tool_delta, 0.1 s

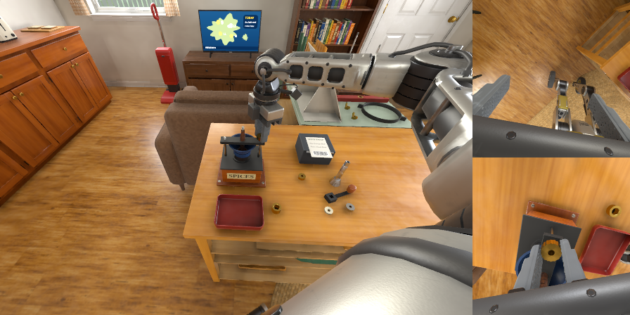R 79 361 451, 0 100 0, 41 0 -91, 26. L -426 122 127, 0 100 0, 89 0 45, 110. Base. Head -27 46. Camera 549, 0 72 70, 100 0 0

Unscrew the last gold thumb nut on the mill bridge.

R500500500500500440494 L500500500 B500500500
